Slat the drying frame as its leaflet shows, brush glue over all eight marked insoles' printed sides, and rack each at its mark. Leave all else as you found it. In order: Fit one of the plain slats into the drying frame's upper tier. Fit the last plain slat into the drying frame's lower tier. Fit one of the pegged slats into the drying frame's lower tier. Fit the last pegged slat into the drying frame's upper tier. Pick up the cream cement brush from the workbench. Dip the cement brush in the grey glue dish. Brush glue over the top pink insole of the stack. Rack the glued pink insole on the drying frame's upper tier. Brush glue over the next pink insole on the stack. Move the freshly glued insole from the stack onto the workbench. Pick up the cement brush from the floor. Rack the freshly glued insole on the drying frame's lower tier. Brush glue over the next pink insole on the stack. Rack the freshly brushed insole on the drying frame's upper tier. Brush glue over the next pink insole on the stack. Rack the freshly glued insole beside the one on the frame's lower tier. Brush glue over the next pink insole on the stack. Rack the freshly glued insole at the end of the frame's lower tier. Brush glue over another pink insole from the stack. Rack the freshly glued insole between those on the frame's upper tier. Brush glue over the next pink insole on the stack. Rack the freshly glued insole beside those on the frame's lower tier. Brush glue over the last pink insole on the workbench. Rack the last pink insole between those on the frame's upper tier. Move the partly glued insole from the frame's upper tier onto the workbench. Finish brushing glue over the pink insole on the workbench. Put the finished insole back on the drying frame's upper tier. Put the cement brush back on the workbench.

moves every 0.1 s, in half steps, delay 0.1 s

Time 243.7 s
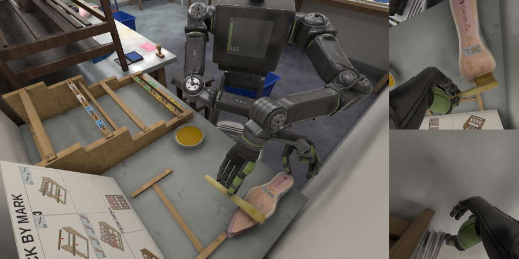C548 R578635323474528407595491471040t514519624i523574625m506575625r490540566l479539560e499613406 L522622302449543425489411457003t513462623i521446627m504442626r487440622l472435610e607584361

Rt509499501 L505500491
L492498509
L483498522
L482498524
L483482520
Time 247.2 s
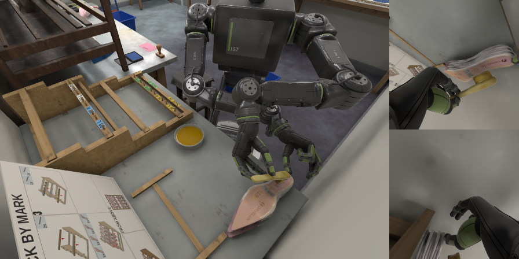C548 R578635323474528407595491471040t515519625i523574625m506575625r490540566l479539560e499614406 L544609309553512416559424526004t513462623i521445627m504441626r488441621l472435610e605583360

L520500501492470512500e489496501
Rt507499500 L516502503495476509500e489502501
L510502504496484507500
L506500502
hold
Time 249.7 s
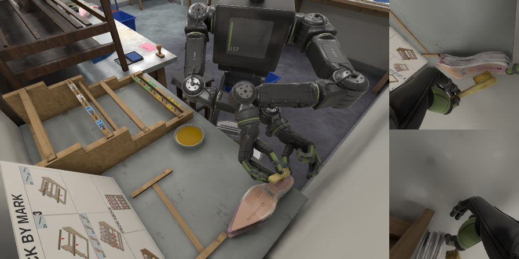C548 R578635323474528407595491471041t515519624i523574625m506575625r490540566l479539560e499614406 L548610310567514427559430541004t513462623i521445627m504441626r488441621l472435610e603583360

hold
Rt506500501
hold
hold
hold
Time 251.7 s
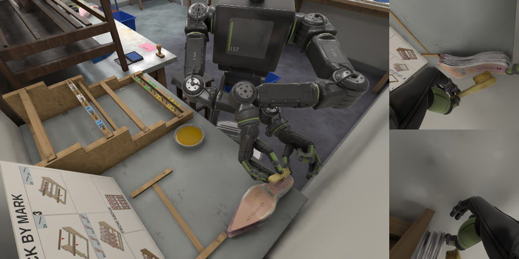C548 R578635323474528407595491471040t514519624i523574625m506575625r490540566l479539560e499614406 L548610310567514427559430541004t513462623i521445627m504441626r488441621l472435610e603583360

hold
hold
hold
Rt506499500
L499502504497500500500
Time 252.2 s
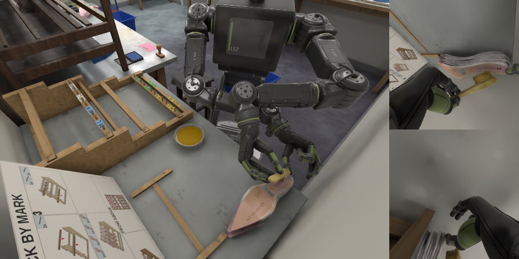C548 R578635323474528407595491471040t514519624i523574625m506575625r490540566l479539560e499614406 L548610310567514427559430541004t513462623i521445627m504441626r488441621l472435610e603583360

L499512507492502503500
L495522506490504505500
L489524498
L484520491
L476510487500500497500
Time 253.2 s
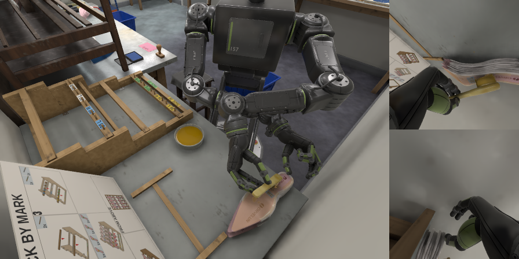C548 R578635323474528407595491471040t514519624i523574625m506575625r490540566l479539560e499614406 L540615306566511426559431541004t512463623i521446626m504441626r487439622l472435610e595585362

Li500506498
hold
hold
hold
hold
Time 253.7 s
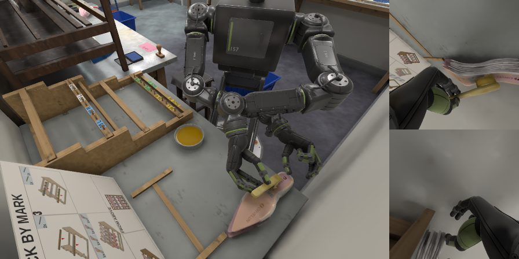C548 R578635323474528407595491471040t514519624i523574625m506575625r490540566l479539560e499614406 L540615306566512425559431541004t512463623i521447626m504442625r487439622l472435610e595585362

Rt506500501 L479490487501502498500e479484503
L461482474504502495500e449466506
L453480469505500494500e436468513
L460486476504500495500
L503494505499500502500
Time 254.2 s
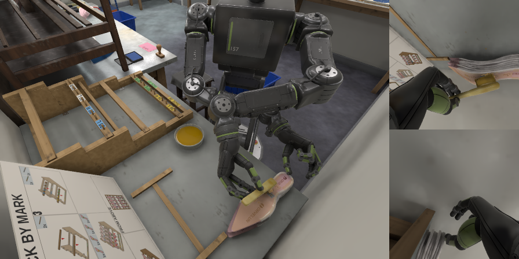C548 R578635323474528407595491471040t514520625i523574625m506575625r490540566l479539560e499614406 L532612299566511426556427539004t512463623i521447626m504442625r487439622l472435610e584580364

L548504536493500508500
L574510549491500511500
L568512546491500511500
Rt507499500 L521508516497500503500m500500501
L470500482502498494500m500499502
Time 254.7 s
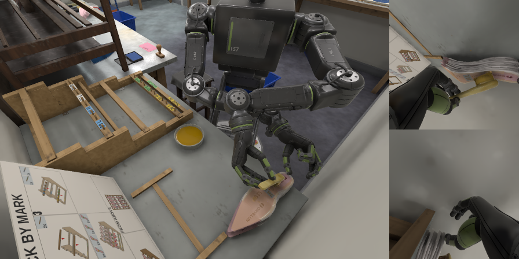C548 R578635323474528407595491471041t514519625i523574625m506575625r490540566l479539560e499614406 L544614308565512425561433542004t512463623i521446627m504442625r487440621l472435610e600582361

L444492467505498491500m500500502
L450486469505500494500
L492490493501502498500m500501499
L540500519496502505500
Rt506498500 L564508530492500509500
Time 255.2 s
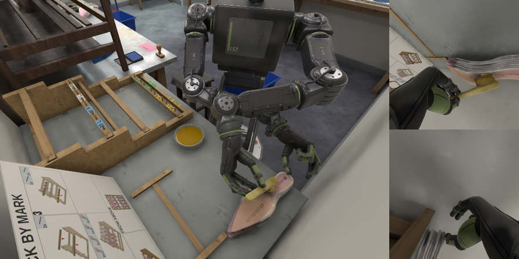C548 R577635323474528407595490471039t514520624i523574625m506575625r490540566l479539560e499614406 L539613304565511425558430541004t512463623i521446627m504441626r487440621l472435610e594581362

L559508527492498509500
L513502503499498502500
L466498475505500494500
L442490463507500492500
L451486468505500494500
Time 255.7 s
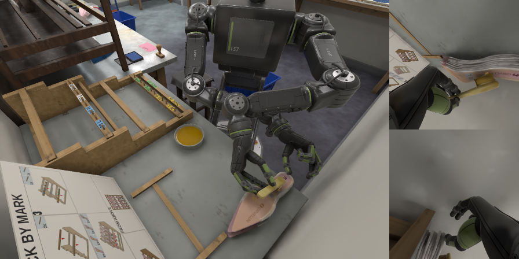C548 R578635323474528407595491471040t514519624i523574625m506575625r490540566l479539560e499614406 L540613302566511426558429541004t512463623i521446626m504441626r487440622l472435610e593582362

L495492493500502500500
L540500519495502506500e555498489
L563506528493500508500e577502488
L557506526493500508500e563504491
L514506502499498502500
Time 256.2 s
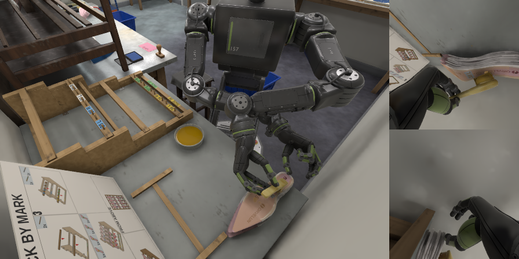C548 R578635323474528407595491471041t514519624i523574625m506575625r490540566l479539560e499614406 L548614304565511425561433542004t512463623i521446627m504441626r487440621l472435610e603581360

L470498477504498495500
L465496480
hold
Rt507499501 Lm500501499
hold
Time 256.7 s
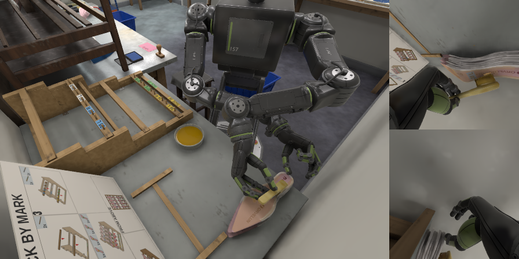C548 R578635323474528407595491471040t514519624i523574625m506575625r490540566l479539560e499614406 L543614301566511426559431541004t512463623i521446626m504441625r487440622l472435610e597581361

hold
hold
L497500500
hold
hold
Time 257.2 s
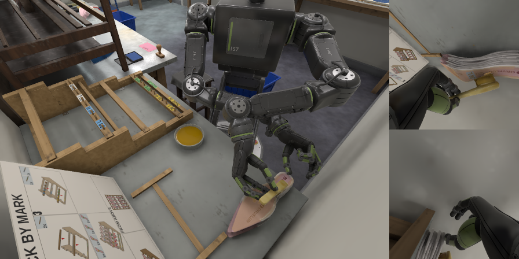C548 R578635323474528407595491471040t514519625i523574625m506575625r490540566l479539560e499614406 L543614301566511426559431541004t512463623i521446626m504441625r487439622l472435610e597581361

hold
L476492485503500497500
L461486471504502495500
L488490495500502500500
L533500526496500505500
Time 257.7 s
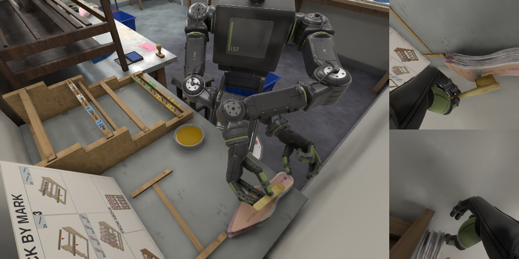C548 R577635323474528407595490471040t514520625i523574625m506575625r490540566l479539560e499614406 L539613298566511425558429540004t512463623i521446626m504441625r487439622l472435610e592580362

Rt506499500 L556506539493500508500
L552508535492500506500
L509504508497498500500
L463498478504498495500
L441490464507500492500
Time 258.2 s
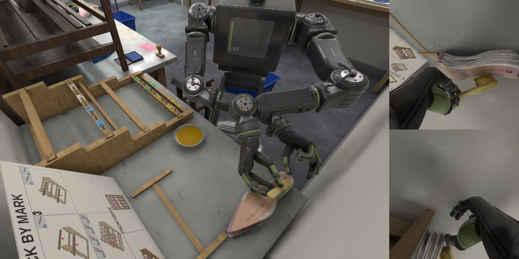C548 R578635323474528407595491471041t514519624i523574625m506575625r490540566l479539560e499614406 L545614301566511425559431542004t512463623i521446626m504442625r487440622l472435610e599582361

L450486469505500494500
L491492498500500500500
L536500526495502506500
Rt506498500 L558506537492502509500
R500500500 L556504539493500508500e570502492
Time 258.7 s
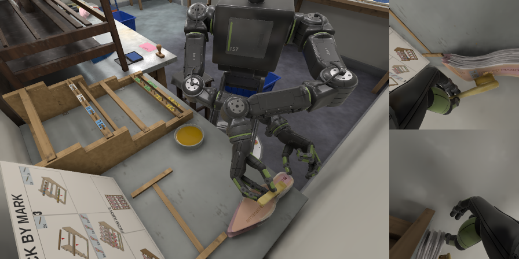C548 R578635323474528407595491471040t514519624i523574625m506575625r490540566l479539560e499614406 L545613302565511425560432542004t512463623i521446627m504442625r487440621l472435610e601582361

R497490500 L540488530496498505500
R496478502 L523472520
R497472503 L509478511r500502499
R505472510t501500500 L498490509500502497500i499508497
R520480526t496501500 L478500528499512492500
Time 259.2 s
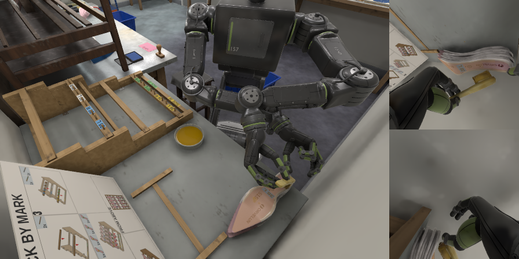C548 R578630323474528408595490470041t520518624i523574625m506575625r490540566l479539560e498612405 L551610306565511424561433542004t513462623i522445627m504442625r487442621l472435610e608580360

R534488543t495501500 L461502548499520489500r500501500
R545498564e526512504 L470500537499514492500m500500501
R552504577 L488498516
R549506572
R541504557e532526518 L500498500500500500500
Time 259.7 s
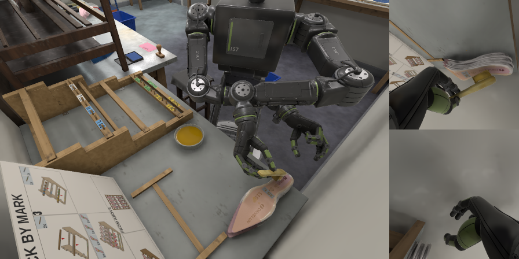C548 R590630340474528408595490471040t515519624i523574625m506575625r490540566l479539560e505616407 L545611313558508419561430537004t513462623i521444627m504441626r487441621l472435610e605580360

R522502533e519520514
hold
R497498503
hold
hold
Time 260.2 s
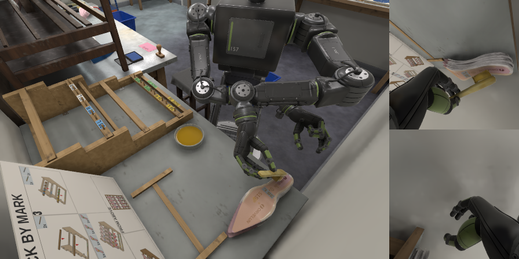C548 R593630344474528408595490470040t515519624i523574625m506575625r490540566l479539560e508618409 L545611312557508419561430537004t513462623i521444627m504441626r487441621l472435610e605580360

hold
R499498502 L499496504
R497498500 L499496504
hold
hold
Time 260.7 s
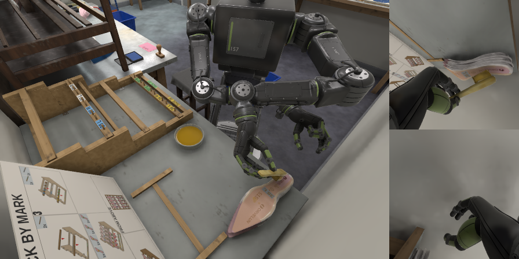C548 R593631343474528408595490470040t515519624i523574625m506575625r490540566l479539560e508618409 L545611313557508418561430537004t513462623i521444627m504441626r487441621l472435610e605580360

hold
hold
hold
hold
hold
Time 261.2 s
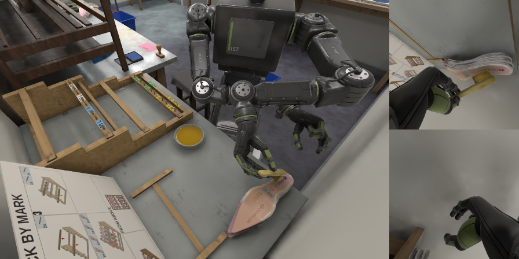C548 R593631343474528408595490470040t515519624i523574625m506575625r490540566l479539560e508618409 L545611313557508419561430537004t513462623i521444627m504441626r487441621l472435610e605580360

hold
hold
hold
hold
hold
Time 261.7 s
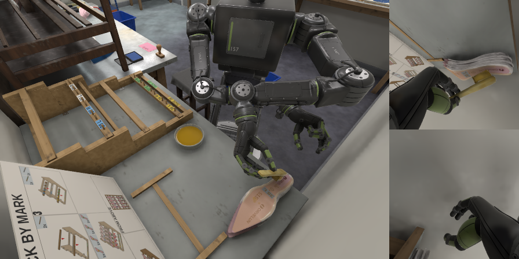C548 R593631343474528408595490470040t515519624i523574625m506575625r490540566l479539560e508618409 L545611313557508419561430537004t513462623i521444627m504441626r487441621l472435610e605580360

hold
hold
hold
hold
hold
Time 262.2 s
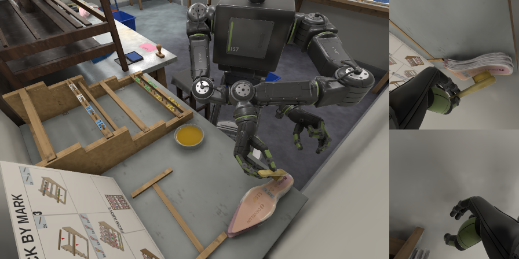C548 R593631343474528408595490470040t515519624i523574625m506575625r490540566l479539560e508618409 L545611313557508419561430537004t513462623i521444627m504441626r487441621l472435610e605580360

hold
hold
hold
hold
hold
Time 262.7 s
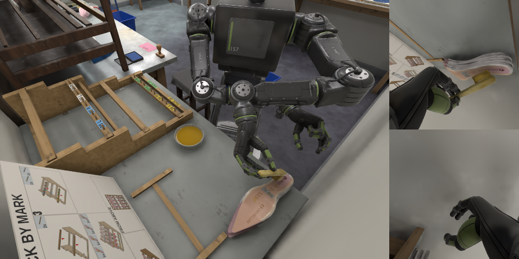C548 R593631343474528408595490470040t515519624i523574625m506575625r490540566l479539560e508618409 L545611313557508419561430537004t513462623i521444627m504441626r487441621l472435610e605580360

hold
hold
hold
hold
hold
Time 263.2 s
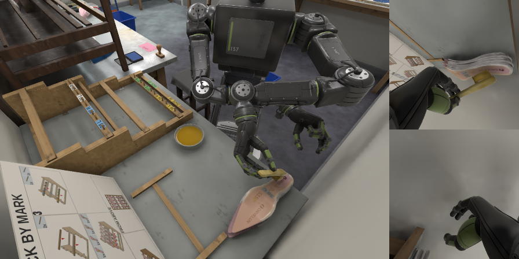C548 R593631343474528408595490470040t515519624i523574625m506575625r490540566l479539560e508618409 L545611313557508419561430537004t513462623i521444627m504441626r487441621l472435610e605580360

L495520496497498497500
L495538493494496498500
L512526511
L533502529m500501499
L547496538i499506498m500501498e544496498
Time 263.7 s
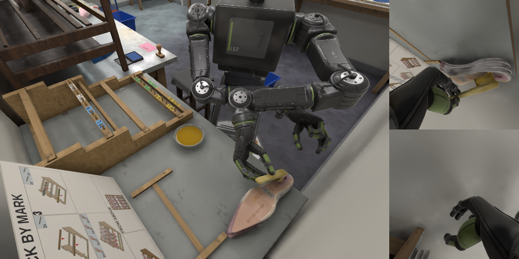C548 R592631343474528408595490470040t515519624i523574625m506575625r490540566l479539560e508618409 L548616314559505419560430539004t512462623i521446626m504441626r487439622l472435610e607583360

L545498537e538492499
L526498522m501502498e521498500
hold
Lt503489496i500507497m501503499
hold
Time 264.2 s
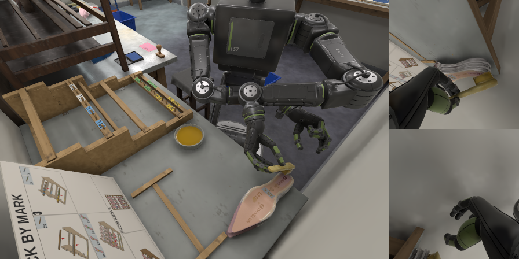C548 R593630343474528408595490470040t515519624i523574625m506575625r490540566l479539560e508618409 L555616319559505419560430539004t512462623i521445626m505442624r487440622l472435610e612582360

hold
L481500489
L469502478
L491500498
L518496519
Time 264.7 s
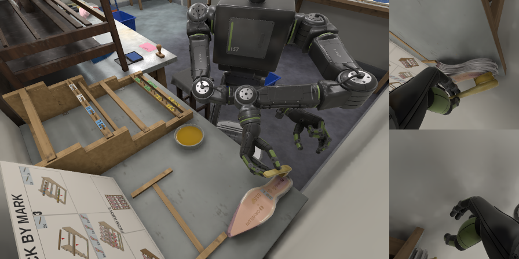C548 R592631343474528408595490470040t515519624i523574625m506575625r490540566l479539560e508618409 L551616317559505420560430539003t512462623i521446626m505442624r487440622l472435610e609583360

L505496507499500502500
L482500487
L493498499
L517492517
L512476511
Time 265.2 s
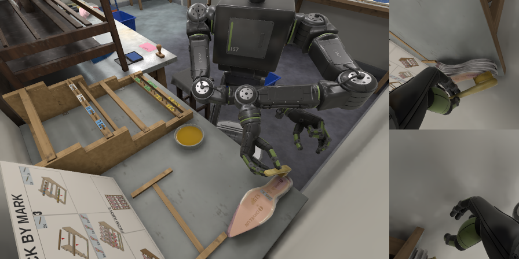C548 R592631343474528408595490470040t515519624i523574625m506575625r490540566l479539560e508618409 L553616318559505419560431540003t513462623i521445626m505442624r487440622l472435610e611583360

L488466489
L469476465e474484499
L466496451m498499501e469488499
L472516462m497498502e470504501
L485530484m497499502
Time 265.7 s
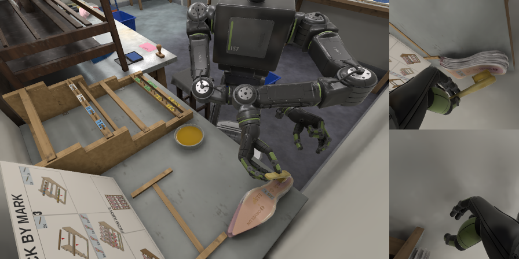C548 R592631343474528408595490470040t515519624i523574625m506575625r490540566l479539560e508619409 L547613310560505420560431540004t513462623i521444626m503441625r487441621l472435610e605581360

L509518511
L535502530m501501500r501505498
L547496538i499506498m503502498
L540498533
L508502507
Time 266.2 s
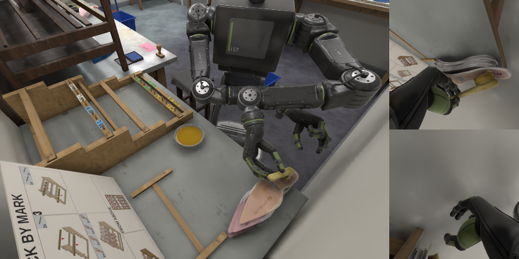C548 R593630343474528408595490470040t515519624i523574625m506575625r490540566l479539560e508619409 L555616316559505419560431539004t512462623i521445626m504441625r487440622l472435610e613582360

L470504479
L450502467
L456498472m499500500
L491494498i500504499
L529492525m498501501
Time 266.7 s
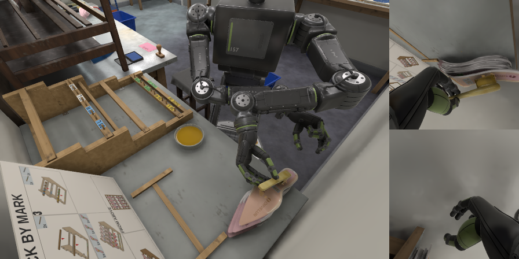C548 R592631343474528408595490470040t515519624i523574625m506575625r490540566l479539560e508619409 L548616310559505420560430540004t511463623i521446626m504441625r487439622l472435610e606583360

L548494536e545494500
L542498534i499506498m499502500e540494500
L506502508m501502499
L469504481
L450500467
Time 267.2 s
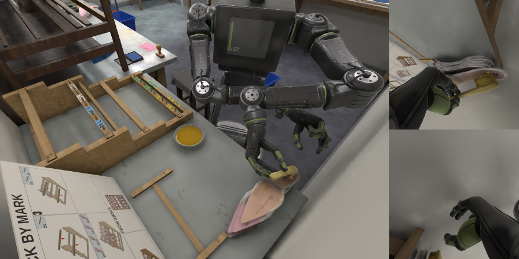C548 R593631343474528408595490470040t515519624i523574625m506575625r490540566l479539560e508618409 L553616313559505419560431540004t512463623i521447626m503442626r487440622l472435610e610582360

L457498470
L493494499
L529492525
R502498504 L548494536
L542498534
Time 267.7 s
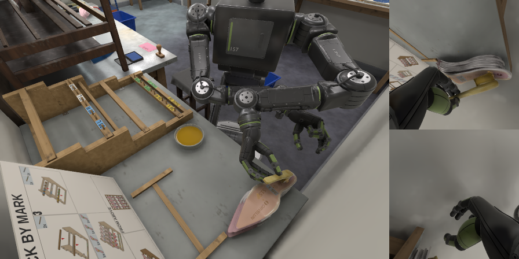C548 R593630343474528408595490470040t515519624i523574625m506575625r490540566l479539560e508618409 L553616314559505419560431540004t512463623i520446626m504442626r487441621l472435610e611583360

L508502509
L478504486
L491500498e490494499
L520494520
L524492521
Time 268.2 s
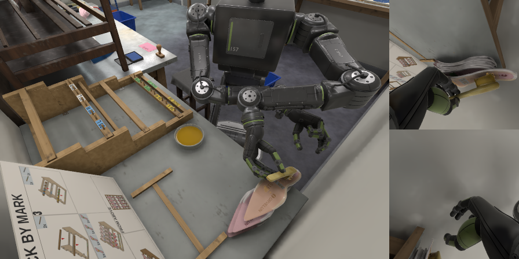C548 R592631343474528408595490470040t515519624i523574625m506575625r490540566l479539560e508618409 L555616316559505419560430540004t512463623i520446626m504442626r487440621l472435610e613582360

hold
hold
hold
hold
hold
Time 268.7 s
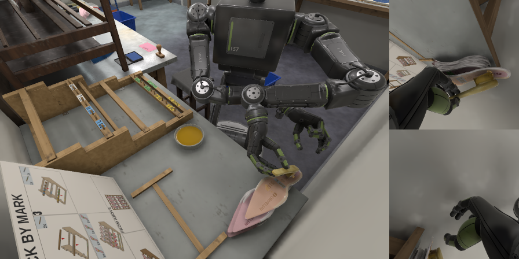C548 R592631343474528408595490470040t515519624i523574625m506575625r490540566l479539560e508618409 L556616317559505420560431540004t512463623i520446626m504442626r487441621l472435610e614582360

L481500489
L469502478
L490500496
L518496519
L506498508
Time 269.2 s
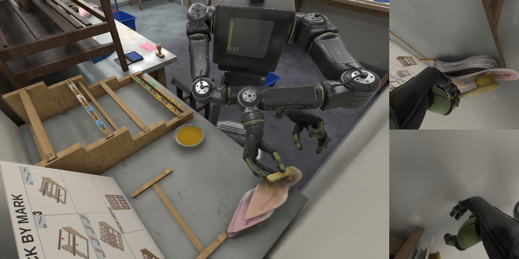C548 R592631343474528408595490470040t515519624i523574625m506575625r490540566l479539560e508618409 L555616315559505419560431540004t512463623i520446626m504442626r487440621l472435610e613582360

L482500487
L491498498
L517496517
L505498507
L482500487
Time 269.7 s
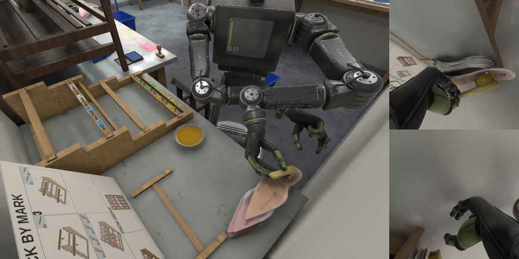C548 R593631343474528408595490470040t515519624i523574625m506575625r490540566l479539560e508618409 L555616315559505419560431540004t512463623i520446626m504442626r487440621l472435610e613583360

L493498499
L518492519
L511478512e514486499
L490462494e490472496
L481446491500502497500e487468497
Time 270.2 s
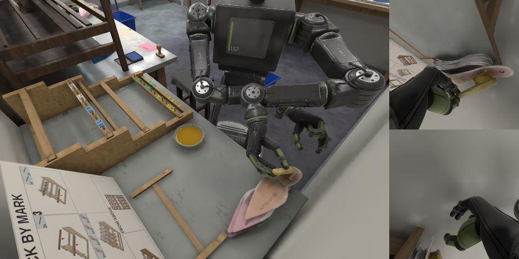C548 R593631343474528408595490470040t515519624i523574625m506575625r490540566l479539560e508618409 L555612315559505419560431540004t513462623i521445627m504442626r487442621l472435610e613580360

L486434498501504496500m501499499
L483428501506510490500m501498499
L475428502513518479500
L466436502515522476500i500509497
L463446502515524476500m500501500
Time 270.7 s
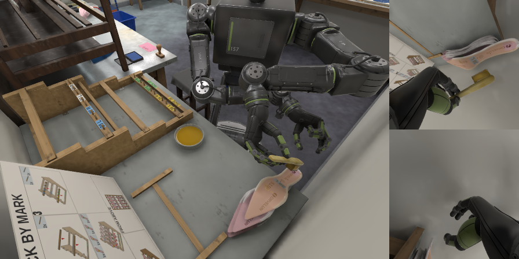C548 R593631343474528408595490470040t515519624i523574625m506575625r490540566l479539560e508618409 L548595314550505413554420527004t513462623i521444627m505441625r487442621l472435610e609570360

L465452501515524476500m499501501
L465452501514524475500
L466452502514524475500
L466452502515522476500
L465452501515522476500
